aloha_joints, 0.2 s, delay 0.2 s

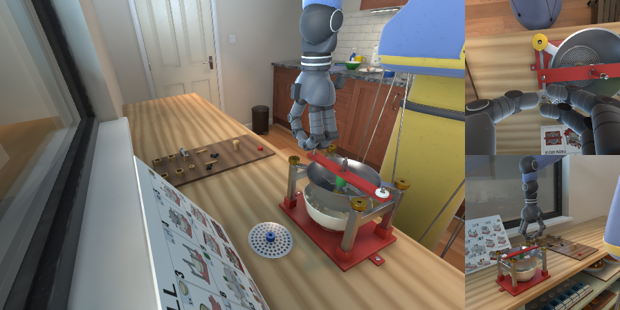R joints 100 27 -114 119 -69 -2 106, 622 -64 195, 0 0 -100, 27 96 0, 5, tips 0 -16 158, 15 15 161, -15 7 159. Torso joints 910. Base. Camera 1030 262 455, -44 -75 -49, -84 54 -6
[1.745, 0.468, -1.988, 2.072, -1.206, -0.029, 1.845, 0.03, 0.000, -0.016, 0.158, 0.015, 0.015, 0.161, -0.015, 0.007, 0.159, 0.910, 0.000, 0.000, 0.000]

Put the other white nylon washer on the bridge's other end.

[1.741, 0.466, -1.984, 2.097, -1.208, -0.040, 1.869, 0.00, 0.000, -0.012, 0.155, 0.015, 0.006, 0.156, -0.015, 0.007, 0.160, 0.910, 0.000, 0.000, 0.001]
